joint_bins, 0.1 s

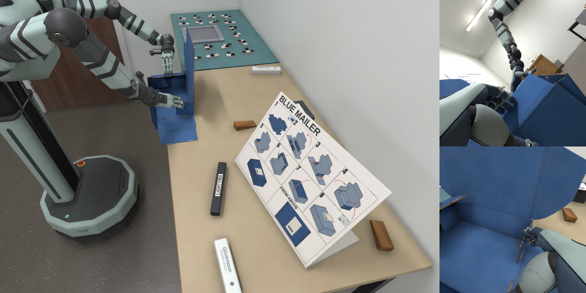R joints 117 20 9 103 -23 8 -1, 523 -103 857, -14 64 -75, 99 3 -16, 81, tips 13 -31 89, 20 111 89, 3 111 90, -10 111 88. L joints 78 36 53 56 -40 -62 -86, 539 123 864, -1 -63 -77, 1 77 -63, 64, tips 13 0 105, 18 -79 105, 3 -76 105, -10 -79 102. Torso joints 719. Base. Camera 598 -1027 1511, 12 69 -71, 99 -16 1

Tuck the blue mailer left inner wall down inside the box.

127 128 128 129 128 130 127 255 128 128 128 128 128 128 128 128 128 128 128 128 128 128 128 128 128 128 128 206 128 128 128 128 128 128 128 127 128 128 128 128 128 128 128 128
